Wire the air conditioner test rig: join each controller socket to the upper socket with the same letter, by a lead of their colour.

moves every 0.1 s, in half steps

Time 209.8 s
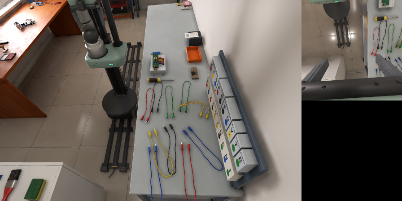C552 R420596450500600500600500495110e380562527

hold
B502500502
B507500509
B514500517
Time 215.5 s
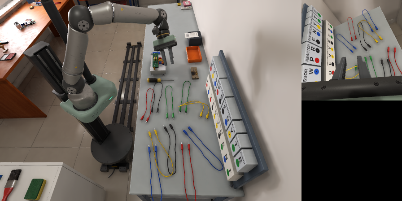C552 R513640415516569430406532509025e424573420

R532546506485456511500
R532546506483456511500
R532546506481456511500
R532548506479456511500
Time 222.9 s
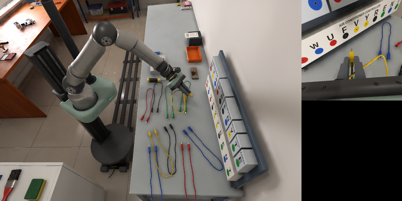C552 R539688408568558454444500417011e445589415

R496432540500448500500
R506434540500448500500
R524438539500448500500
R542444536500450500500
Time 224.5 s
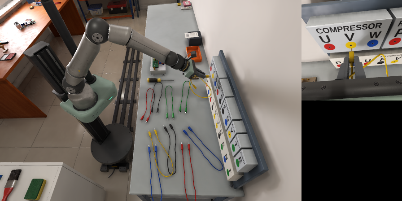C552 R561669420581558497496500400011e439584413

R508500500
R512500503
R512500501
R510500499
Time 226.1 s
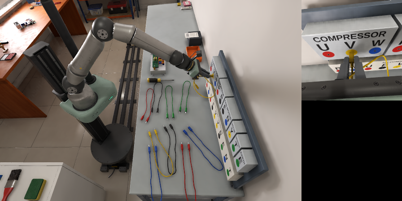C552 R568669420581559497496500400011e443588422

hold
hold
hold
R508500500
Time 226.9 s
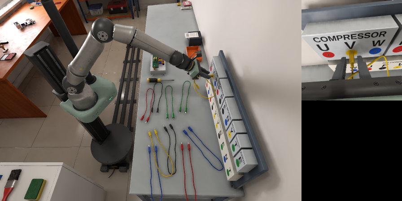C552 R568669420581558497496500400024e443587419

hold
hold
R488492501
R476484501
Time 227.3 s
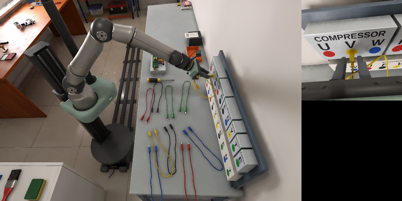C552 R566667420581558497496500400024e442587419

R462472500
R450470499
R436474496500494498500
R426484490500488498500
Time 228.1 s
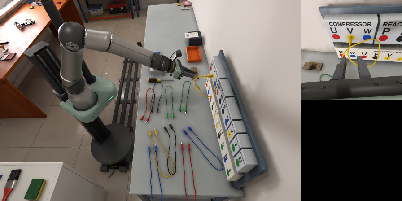C552 R542659416583555512514500401024e422575392

R455492475502472494500
R456494469502470494500
R454496467502466494500
R454500463504464492500
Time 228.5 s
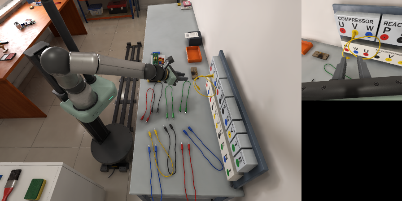C552 R532658409580551532537500407024e412582365

R462508468504470492500
R475516481504478494500
R490514495502488498500
R498506498
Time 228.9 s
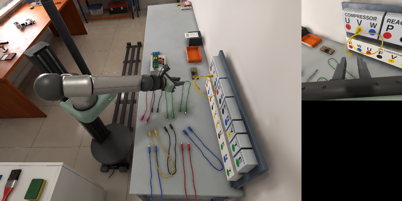C552 R527660406577547543549500413024e406595347

R500502500500498500500
hold
hold
R505502520498512504509
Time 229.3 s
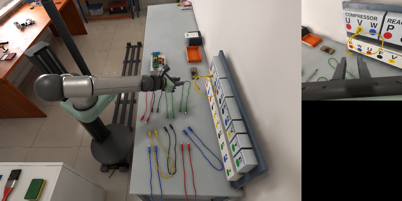C552 R527660406577547543548500413025e406595347

R510506541498524508500
R513512559495534510500e541442590
R517520557495542514500e552440613
R521526555495546516500e556442635
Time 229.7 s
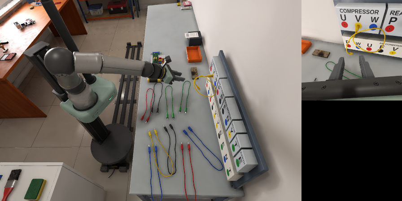C552 R530663416581554524528501404033e415583366

R525524553497546516500e556458637
R527526546497546516500
R530532542499546514500
R536540538501546514500e574528570
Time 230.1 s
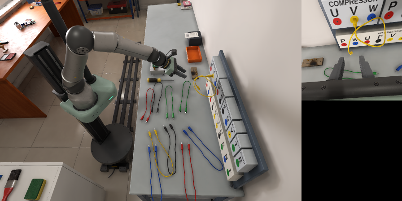C552 R537670428576564492489501401033e428579390

R538548530501544516500
R537546520501530512500
R532540506502514506500
R520522497
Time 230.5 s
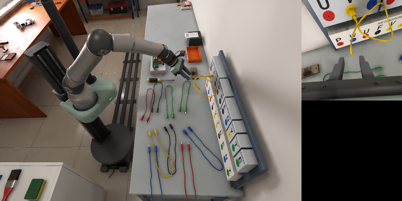C552 R544679431568570479470500405033e442588398

hold
R500500500
R500500500
R504502500
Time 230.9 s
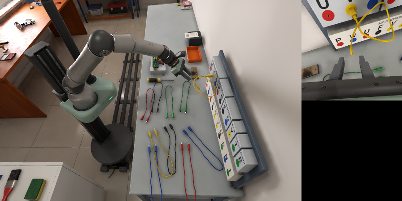C552 R545680431568570479470500404033e443589398

R518516495
R533534490500502500496
R537540488
R533534490500500498496
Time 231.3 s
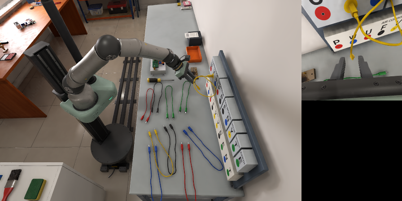C552 R551686429568570478470500405025e448595398

R523520491
R510510497
R502504500
hold
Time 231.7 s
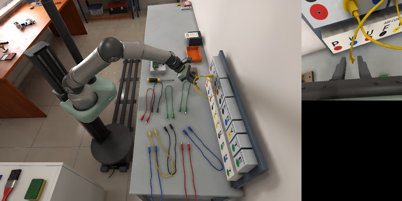C552 R554689428569569479470500405025e451598398

hold
R500498500500500500474
hold
hold
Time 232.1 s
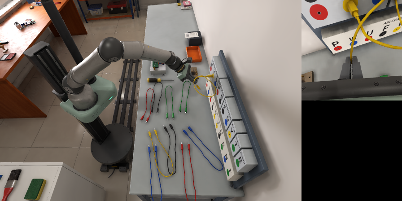C552 R554689428569569479470500405003e451598398

hold
hold
hold
R484488507
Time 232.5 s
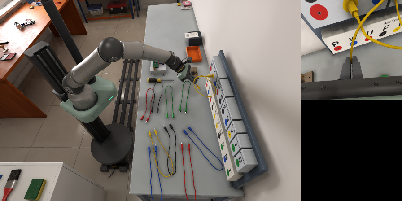C552 R553688428569569479470500405003e451598398

R465472512e476472499
R447452513498500498500e458454498
R436442504
R429438488498500498500
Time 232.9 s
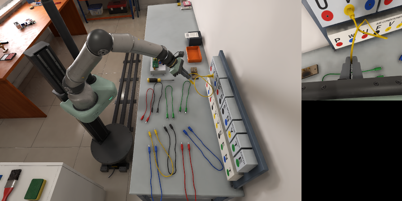C552 R541677430570568478470500405003e442588398

R432442466498502496500
R443450443498502496500
R456456427498504496500
R471468414498508496500
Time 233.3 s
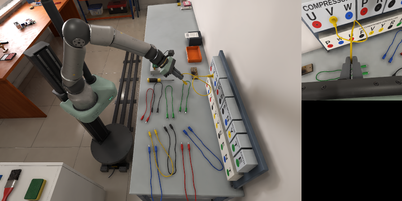C552 R529667417572565476468500405003e425575397

R485480407498510496500
R498492402498510496500e475494475
R506496400498510496500e490502469
R514504403498510496500
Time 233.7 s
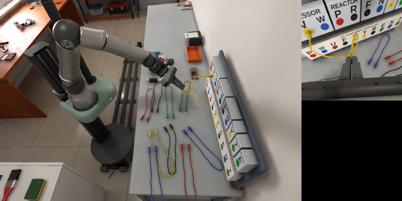C552 R529665395572563469461500408003e418573392

R519510405498510496500
R523522407498510496500
R527532411498512496500
R535544420498512496500
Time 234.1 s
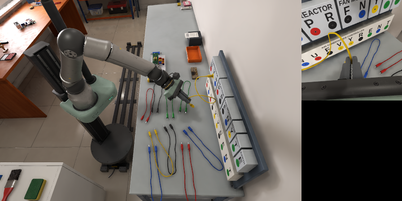C552 R535670375571560463453500412003e423578385

R538556430496514496500
R539568446496516496500
R540578464496518496500e568572468
R539584488498518496500
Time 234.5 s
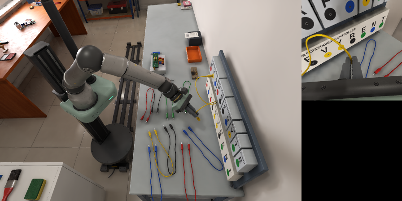C552 R543684365568558454444500417003e436591377

R534586506498518496500
R525570517498514498500
R515550519498510498500
R505526510
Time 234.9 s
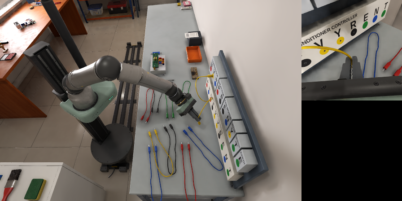C552 R549700368563556446435500424003e449605378

R502508504500500500500
hold
R500498500
hold
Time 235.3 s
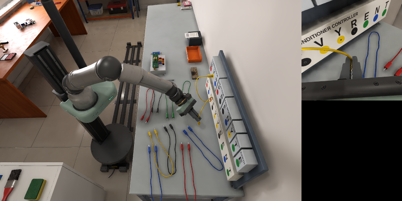C552 R549700368563556446435500424003e449606378

hold
hold
hold
hold
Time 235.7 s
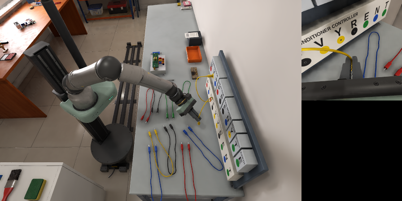C552 R549700368563556446435500424003e449605378

hold
hold
R500516500500502500500
R500530500498504498500
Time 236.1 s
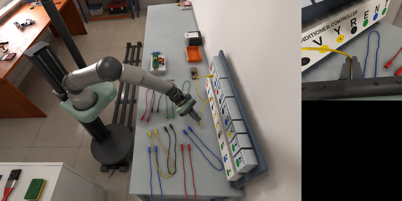C552 R549703368563556446434500425003e450606378

R500536508498506498500e518530499
R495534518498508498500
R493528526498510498500
R490526533498510498500
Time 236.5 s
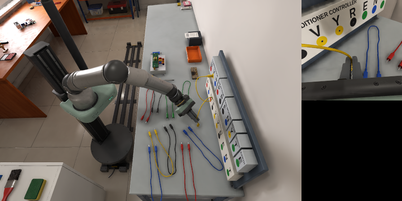C552 R548709372560553441430500429003e454612380

R490528533498508498500
R490532531498508498500
R490534531498508500500
R492534528498508500500
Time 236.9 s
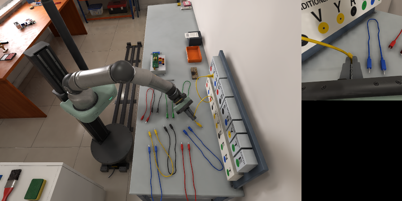C552 R545716379557551436426500433003e459617385

R492530530498506498500
R492528530498504498500
R495524526500504500500
R495518520500504500500e510518509
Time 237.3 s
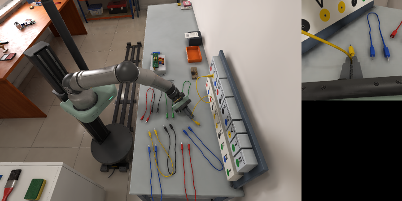C552 R544721385555551434423500436003e463623389

R497510510e506514502
hold
hold
hold
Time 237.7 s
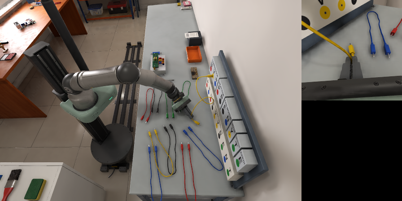C552 R544722386555550433423500436003e463624390

hold
hold
hold
hold
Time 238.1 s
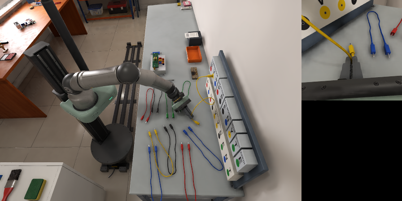C552 R544722385555550433423500436003e463624390

R500500500500500500525
hold
hold
hold
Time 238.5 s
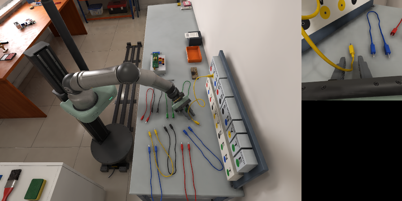C552 R544722385555550433423500436028e463624390

R498500502
R491492512
R483480521
R476466533504498504500
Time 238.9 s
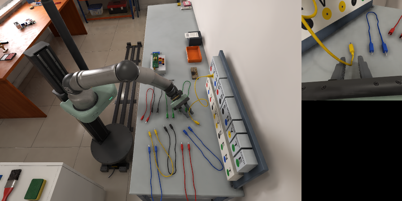C552 R542720388555550433423500436028e463622390

R472458538508496506500
R474456533510496507500
R481462523508496506500e476460491
R489478511504498504500
